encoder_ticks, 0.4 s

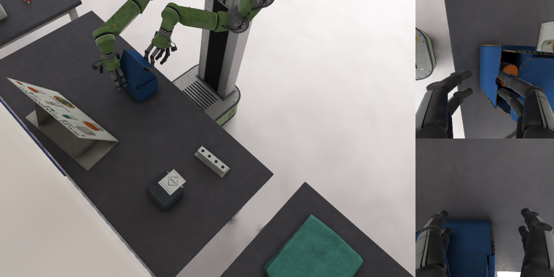R joints -12 28 26 29 154 94 -105, 625 -70 76, 7 6 -100, -2 -100 -6, 126, tips 18 -74 147, 18 74 147, -18 74 146, -18 -74 146. L joints -38 -32 48 89 14 -98 -113, 427 16 132, 45 0 -89, 89 -1 45, 45, tips 19 31 146, 18 -30 146, -18 -30 146, -18 35 147. Torso joints 829. Base. Camera 1060 875 1372, -38 -27 -89, -71 70 9
1910,2372,2341,2379,3803,3117,849,126,18,-74,147,18,74,147,-18,74,146,-18,-74,146,1616,1678,2589,3055,2207,929,758,45,19,31,146,18,-30,146,-18,-30,146,-18,35,147,829,0,0,2048

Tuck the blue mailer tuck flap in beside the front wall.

1909,2370,2346,2381,3801,3121,845,126,18,-73,147,18,74,146,-18,74,146,-18,-74,146,1521,1582,2611,3203,2101,915,833,45,19,31,147,18,-31,146,-18,-30,146,-18,32,147,827,0,0,2048
